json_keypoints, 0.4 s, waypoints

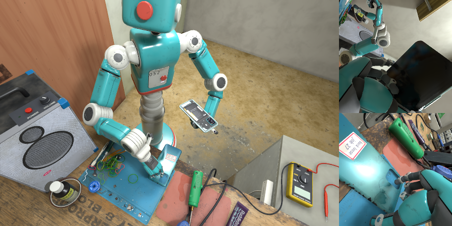R 423 -151 25, 1 -6 -100, 86 51 -2, 37, tips 10 -1 82, 10 63 83, 4 29 49, -6 26 43, -14 26 39. L 328 83 99, 7 -1 100, -14 99 2, 49, tips 10 10 79, 14 -72 81, 4 -25 69, -7 -25 69, -17 -62 71. Camera 601 -220 651, -50 29 -81, 42 91 7
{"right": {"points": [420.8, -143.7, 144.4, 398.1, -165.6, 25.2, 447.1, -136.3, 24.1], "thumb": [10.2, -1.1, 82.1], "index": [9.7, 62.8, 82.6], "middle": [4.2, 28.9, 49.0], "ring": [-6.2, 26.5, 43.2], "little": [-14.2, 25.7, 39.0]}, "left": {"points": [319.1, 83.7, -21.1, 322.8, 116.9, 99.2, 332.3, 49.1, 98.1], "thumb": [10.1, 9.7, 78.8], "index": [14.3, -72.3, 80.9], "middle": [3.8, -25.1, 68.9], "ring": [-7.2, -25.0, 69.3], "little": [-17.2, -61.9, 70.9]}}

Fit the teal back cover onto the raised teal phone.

{"right": {"points": [408.0, -141.0, 144.9, 379.0, -160.6, 26.6, 431.3, -137.7, 23.8], "thumb": [10.3, -1.4, 82.0], "index": [9.8, 62.9, 82.6], "middle": [4.2, 28.9, 49.2], "ring": [-6.2, 26.5, 43.3], "little": [-14.1, 25.8, 38.6]}, "left": {"points": [319.1, 83.6, -20.7, 324.0, 109.5, 99.4, 331.5, 56.4, 98.6], "thumb": [10.0, 7.5, 79.3], "index": [13.9, -68.3, 82.4], "middle": [3.8, -25.2, 69.0], "ring": [-7.0, -25.8, 70.3], "little": [-17.3, -62.3, 70.3]}}
